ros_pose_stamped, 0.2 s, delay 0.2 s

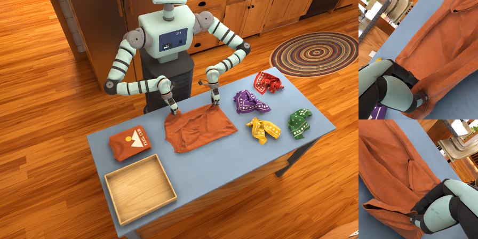R 427 -153 918, -5 -1 -100, 99 16 -5, 0, tips 10 37 102, 14 47 105, 4 47 104. L 452 122 891, -5 0 -100, -100 0 5, 0, tips 13 -38 102, 17 -49 105, 3 -44 103. Base. Camera 1210 -522 2098, -50 27 -82, 43 90 3
right_pose: {position: {x: 0.4268, y: -0.1528, z: 0.9180}, orientation: {x: -0.647, y: -0.762, z: 0.020, w: 0.017}}
right_gripper: {position: 0.0000}
right_thumb: {thumb_x: 0.0099, thumb_y: 0.0367, thumb_z: 0.1019}
right_index: {index_x: 0.0143, index_y: 0.0468, index_z: 0.1045}
right_middle: {middle_x: 0.0039, middle_y: 0.0471, middle_z: 0.1042}
left_pose: {position: {x: 0.4524, y: 0.1224, z: 0.8909}, orientation: {x: 0.705, y: -0.708, z: -0.019, w: 0.018}}
left_gripper: {position: 0.0000}
left_thumb: {thumb_x: 0.0130, thumb_y: -0.0376, thumb_z: 0.1021}
left_index: {index_x: 0.0166, index_y: -0.0486, index_z: 0.1053}
left_middle: {middle_x: 0.0032, middle_y: -0.0436, middle_z: 0.1032}
base: {forward: 0.0000, left: 0.0000, turn_left: 0.000}

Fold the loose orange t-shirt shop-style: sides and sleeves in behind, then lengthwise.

right_pose: {position: {x: 0.4682, y: -0.1524, z: 0.9308}, orientation: {x: -0.652, y: -0.756, z: 0.048, w: 0.040}}
right_thumb: {thumb_x: 0.0154, thumb_y: 0.0570, thumb_z: 0.0917}
right_index: {index_x: 0.0167, index_y: 0.0316, index_z: 0.0969}
right_middle: {middle_x: 0.0038, middle_y: 0.0404, middle_z: 0.1007}
left_pose: {position: {x: 0.4768, y: 0.1223, z: 0.8994}, orientation: {x: 0.704, y: -0.707, z: -0.048, w: 0.047}}
left_thumb: {thumb_x: 0.0160, thumb_y: -0.0574, thumb_z: 0.0918}
left_index: {index_x: 0.0167, index_y: -0.0293, index_z: 0.0963}
left_middle: {middle_x: 0.0037, middle_y: -0.0391, middle_z: 0.1004}
